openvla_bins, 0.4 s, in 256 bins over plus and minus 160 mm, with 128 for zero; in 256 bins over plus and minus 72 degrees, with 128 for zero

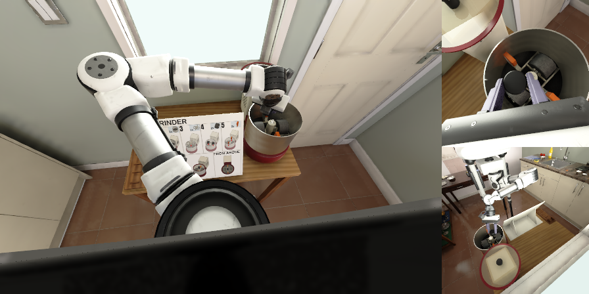R 192 -157 592, 27 3 96, 87 41 -26, 41. Base. Head -6 58. Camera 1432, 0 -53 -85

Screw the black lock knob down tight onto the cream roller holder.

151 143 141 128 128 127 72 128 128 128 128 128
